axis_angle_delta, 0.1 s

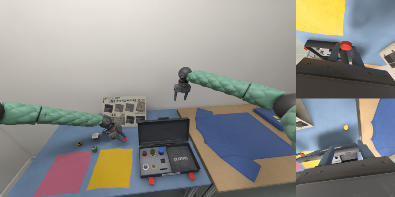R 880 -231 354, 0 0 -100, 12 -99 0, 69. L 688 204 100, -6 -54 -84, 99 -10 0, 33. Base. Camera 156 3 837, 83 2 -56, 2 -100 0

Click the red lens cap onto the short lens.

right position: 0.0 0.0 0.0; rotation: 0.97 0.21 0.09 0.1
left position: -0.3 -0.1 0.0; rotation: -0.02 0.02 1.00 2.0; gripper: 2.0
base: 0.0 0.0 0.0
